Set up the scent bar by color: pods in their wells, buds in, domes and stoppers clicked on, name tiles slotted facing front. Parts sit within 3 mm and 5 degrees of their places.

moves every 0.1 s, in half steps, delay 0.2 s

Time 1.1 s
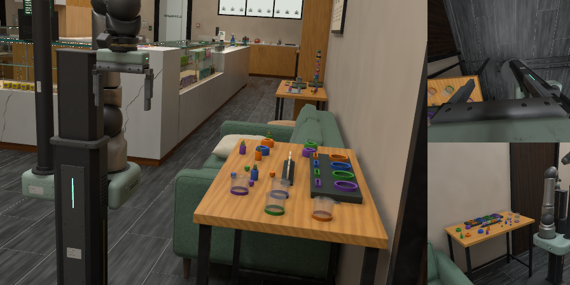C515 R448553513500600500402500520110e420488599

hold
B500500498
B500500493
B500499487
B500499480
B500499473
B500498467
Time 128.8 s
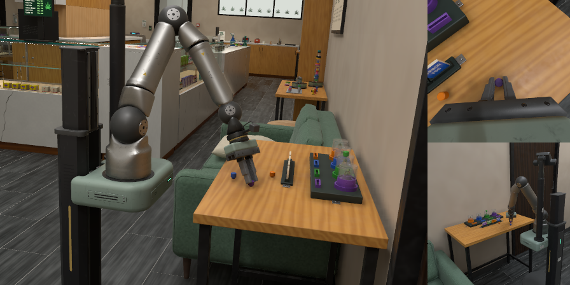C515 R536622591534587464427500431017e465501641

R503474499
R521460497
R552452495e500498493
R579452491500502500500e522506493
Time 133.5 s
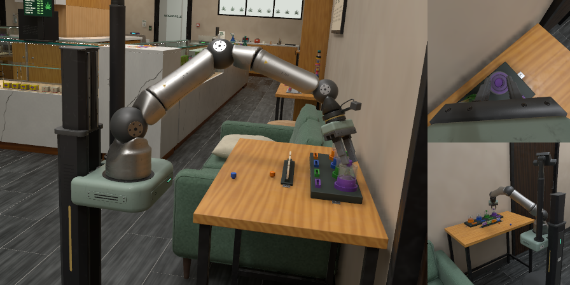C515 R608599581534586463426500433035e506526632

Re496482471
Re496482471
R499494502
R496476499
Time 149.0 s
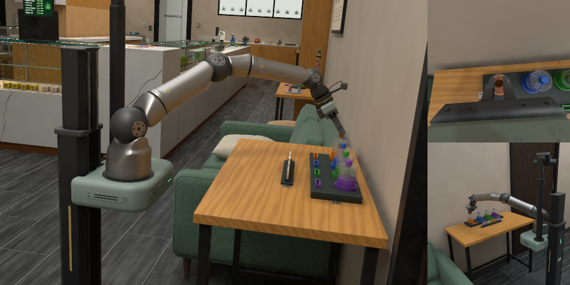C515 R625594663556582489481500402017e503539652

hold
R500508500
R503516499
R503518499
R500516500
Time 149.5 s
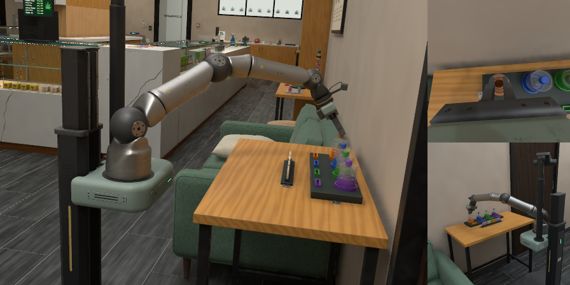C515 R625595663556582489481500402017e503539652

R500520500
R502524501
R503530499
R503538499
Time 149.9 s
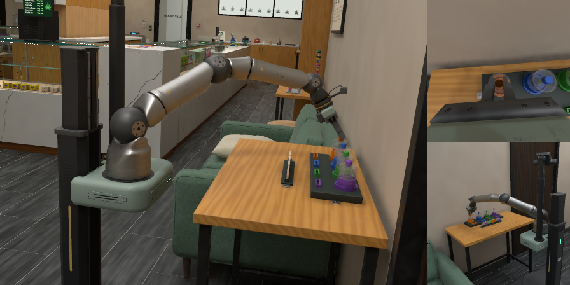C515 R625597663557581489481500402017e504540653

R503538499
R503536499
R501522498
R500510500
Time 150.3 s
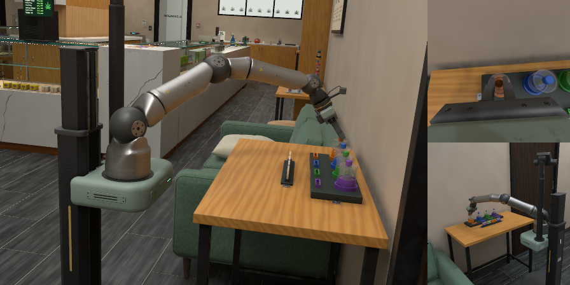C515 R625598663558581489481500402017e503541653

R500506500
hold
hold
R500500500500500500500
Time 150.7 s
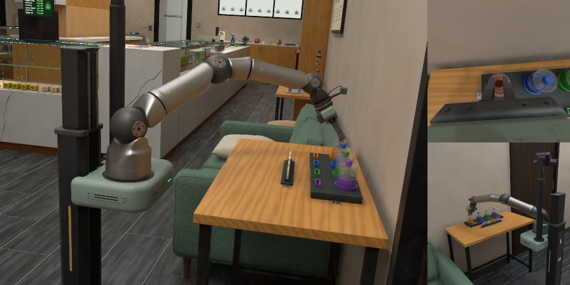C515 R625598663557582489481500402017e504541653

hold
hold
hold
R500500500500500500518
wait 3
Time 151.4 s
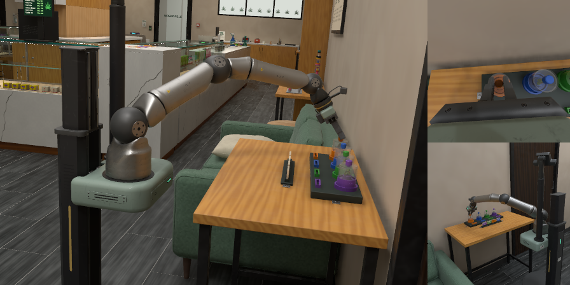C515 R625598663557582489481500402033e503540653

hold
R500490500499502502500
R498474499
R487470494502512504500
R472476491504526508500
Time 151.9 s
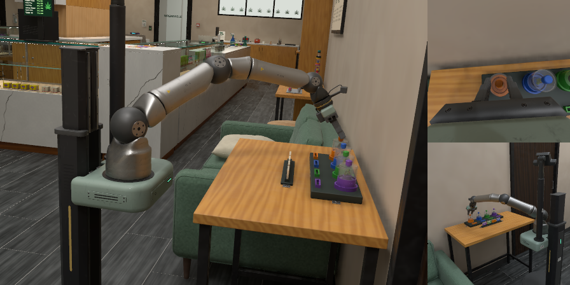C515 R625595663556582488480499402035e504540653

R464492492502532511500
R461504490502534511500
R461510490505536511500
R460508492507536512496
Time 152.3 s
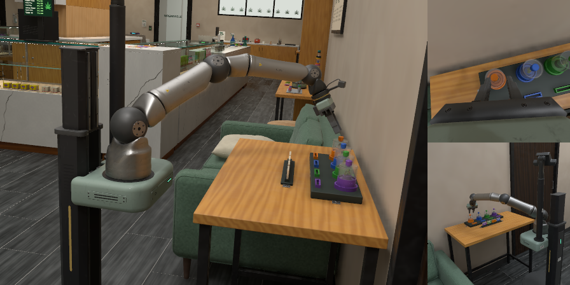C515 R618593661547586479459500409035e502540655

R461508490507536512500
R460508492508536510500
R460508492508536510500
R460508492508534510500
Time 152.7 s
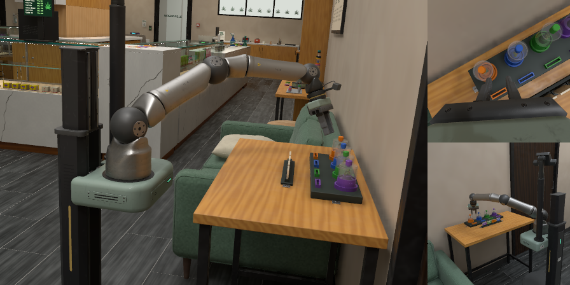C515 R609595659533590473435500424031e501541656

R461510493509534508500
R460508495510536507500
R460508495510536507500
R460508495510536507491
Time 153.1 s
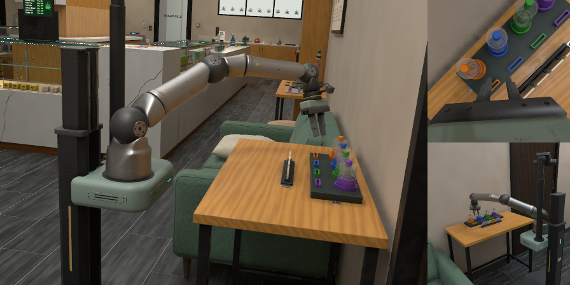C515 R601596657521594472419500441031e500541657

R460508495510534507500
R460508495511534505500
R461508493511536505500
R462508496511536502500
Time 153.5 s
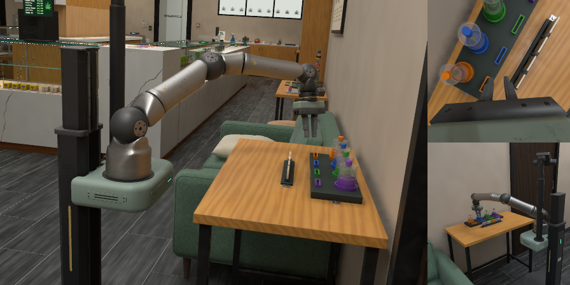C515 R592598656509596475406500465022e498538658

R463508497511536502500
R463508497511534502500
R465508495512534501500
R463508497513534499500
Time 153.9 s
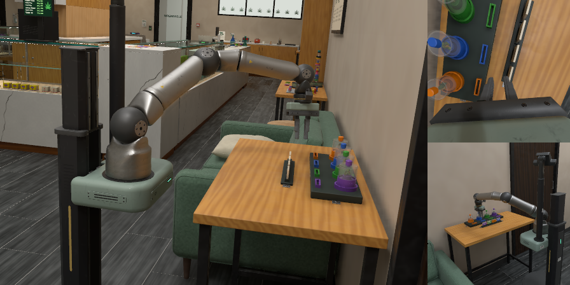C515 R584600655502598482400500492022e494535659

R471516497510528500500
R479528498507522500500
R488532499504512501500
R496528499
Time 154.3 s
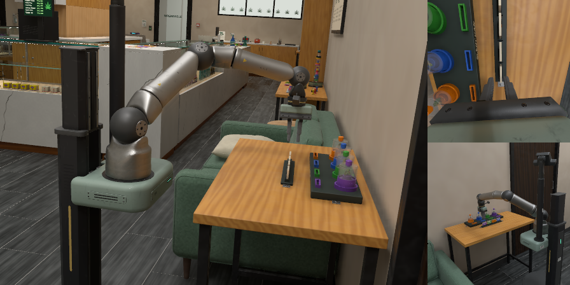C515 R577603654499600490401501515022e489530660

R500518500
R500508500
hold
R500502500
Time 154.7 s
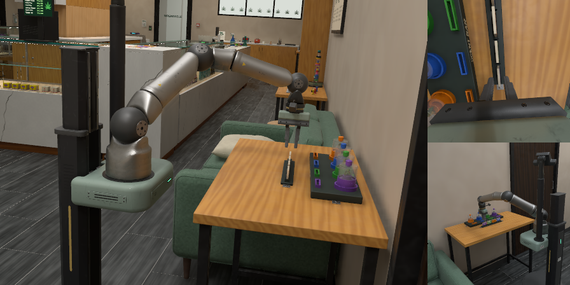C515 R576608654499600492402500518022e488531661

hold
hold
R500520500
R500540500
R502544501
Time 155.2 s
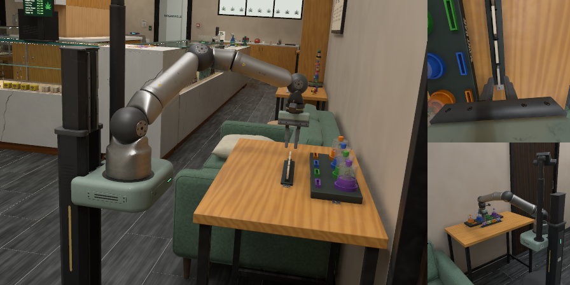C515 R576608654498600492402500518022e488531661

R500534500e507508500
R500520500
hold
hold
